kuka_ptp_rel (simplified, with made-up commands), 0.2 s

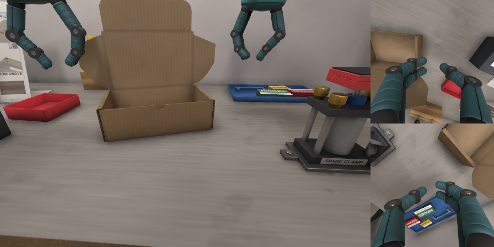R joints 107 78 -89 85 106 -82 -6, 545 -353 161, 3 3 -100, 83 56 5, 17, tips 0 -20 144, 12 14 146, -12 14 146. L joints 110 33 -78 56 102 -89 -51, 602 47 161, -2 -8 -100, 12 99 -8, 25, tips 0 24 145, 12 -19 146, -12 -19 146. Torso joints 449. Base. Head -22 27. Camera 190 -35 200, 83 -34 -45, -38 -92 0

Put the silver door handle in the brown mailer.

R: PTP_REL {A1 -0.32, A2 2.16, A3 0.10, A4 2.21, A5 -0.10, A6 0.18, A7 1.42}
R: GRIP(17.3)
R: SET_thumb({thumb_x 0.0, thumb_y 0.0, thumb_z -0.5})
R: SET_index({index_x 0.0, index_y 0.7, index_z 0.0})
R: SET_middle({middle_x 0.0, middle_y 0.8, middle_z 0.0})
L: PTP_REL {A1 0.01, A2 -0.28, A3 -0.03, A4 -0.53, A5 0.00, A6 -0.05, A7 -0.25}
L: GRIP(20.0)
L: SET_thumb({thumb_x 0.0, thumb_y 3.0, thumb_z 1.8})
L: SET_index({index_x 0.0, index_y -1.1, index_z 0.0})
L: SET_middle({middle_x 0.0, middle_y -2.1, middle_z 0.0})
SET_base({forward 3.3, left -2.7, turn_left 1.22})
